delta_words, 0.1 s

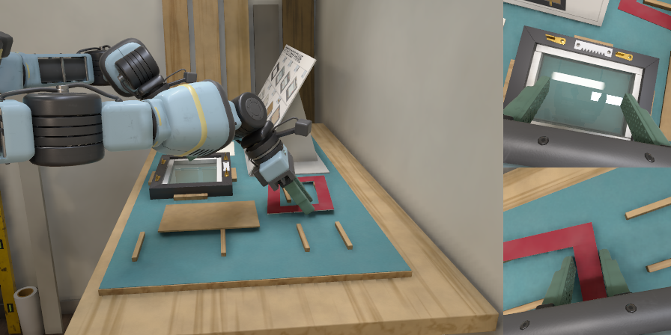R 98 353 765, 57 82 -2, -4 0 -100, 32. L -141 296 950, 49 87 5, 8 2 -100, 90. Base. Camera 384, -1 34 94, 100 2 0

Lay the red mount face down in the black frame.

R right 0 close 7 L right 0 tipaway 0 B500500500
